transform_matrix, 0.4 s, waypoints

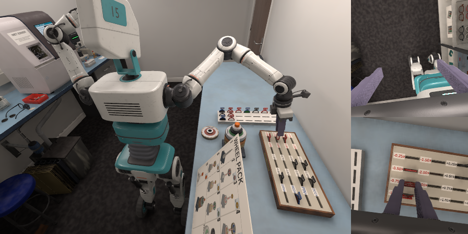R 89 -706 94, 0 -19 -98, -100 1 0, 25. L 335 163 433, 0 0 -100, 0 -100 0, 128. Base. Camera -566 -377 700, 75 22 -62, 20 -97 -11
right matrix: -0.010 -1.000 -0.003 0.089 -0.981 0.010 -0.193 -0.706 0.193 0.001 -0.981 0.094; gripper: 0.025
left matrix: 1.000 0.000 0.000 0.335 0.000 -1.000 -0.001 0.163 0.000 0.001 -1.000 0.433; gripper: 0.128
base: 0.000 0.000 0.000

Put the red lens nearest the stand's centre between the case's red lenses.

right matrix: -0.005 -1.000 -0.001 0.089 -0.981 0.005 -0.193 -0.704 0.194 0.000 -0.981 0.087; gripper: 0.000
left matrix: 1.000 0.000 0.000 0.335 0.000 -1.000 -0.001 0.164 0.000 0.001 -1.000 0.434
